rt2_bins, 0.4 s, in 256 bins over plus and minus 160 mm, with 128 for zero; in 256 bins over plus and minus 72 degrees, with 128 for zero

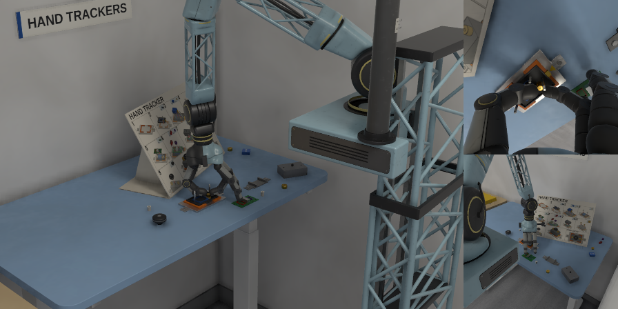R 541 132 873, -7 -4 -100, -73 -68 8, 6, tips 0 -17 158, 30 95 177, 0 13 160, -30 94 176. Base. Camera -758 1565 1791, 60 -71 -38, -77 -64 0

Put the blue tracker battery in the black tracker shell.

0 130 124 151 128 126 128 204 128 119 129 128 146 118 128 138 128 128 149 115 128 128 128
